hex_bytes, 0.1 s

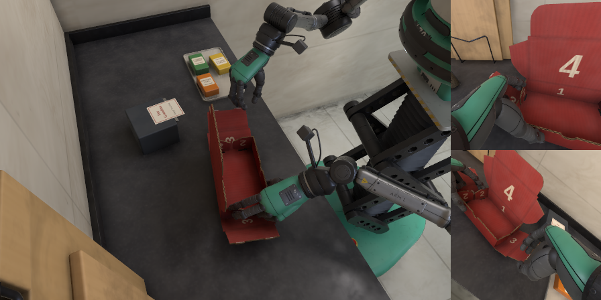R 61 634 656, 6 99 -12, -86 -1 -51, 21, tips 15 29 124, 23 65 125, 6 65 126, -10 40 66, -22 39 60. L 63 697 400, -46 80 39, 74 11 66, 96, tips 18 11 123, 23 -106 124, 6 -106 126, -10 -40 66, -22 -39 60. Base. Camera 743, 0 79 61, 100 0 0

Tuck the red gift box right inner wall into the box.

7517B98567F783A828C6B80080080080080080080080080080080080080080080080080080080080080016E7EE7FA80180E807805800800800800800800800800800800800800
